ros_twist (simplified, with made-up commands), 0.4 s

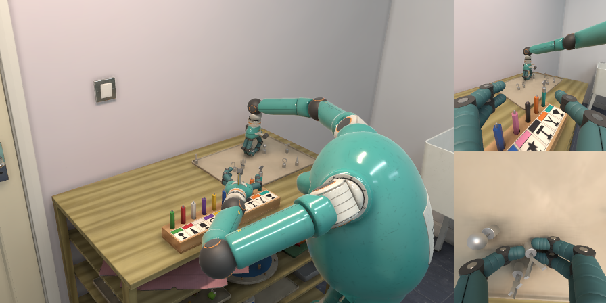R 498 -582 6, 1 0 -100, 39 92 1, 7, tips 0 -15 129, 12 10 131, -12 8 130. L 385 -71 185, 18 -98 -5, -98 -17 -7, 79, tips 0 49 146, 12 -48 147, -12 -48 147. Base. Camera -15 1279 977, 29 -85 -45, -94 -34 3

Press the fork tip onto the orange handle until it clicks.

right_twist: {linear: {x: 0.000, y: 0.000, z: 0.000}, angular: {x: 0.00, y: 0.00, z: 0.00}}
right_gripper: {position: 0.009}
right_thumb: {thumb_x: 0.000, thumb_y: -0.015, thumb_z: 0.006}
right_index: {index_x: 0.000, index_y: 0.016, index_z: 0.006}
right_middle: {middle_x: 0.000, middle_y: 0.009, middle_z: 0.002}
left_twist: {linear: {x: 0.000, y: 0.000, z: 0.000}, angular: {x: 0.00, y: 0.00, z: 0.00}}
left_gripper: {position: 0.079}
left_thumb: {thumb_x: 0.000, thumb_y: 0.000, thumb_z: 0.000}
left_index: {index_x: 0.000, index_y: 0.000, index_z: 0.000}
left_middle: {middle_x: 0.000, middle_y: 0.000, middle_z: 0.000}
cmd_vel: {linear: {x: 0.000, y: 0.000}, angular: {z: 0.000}}
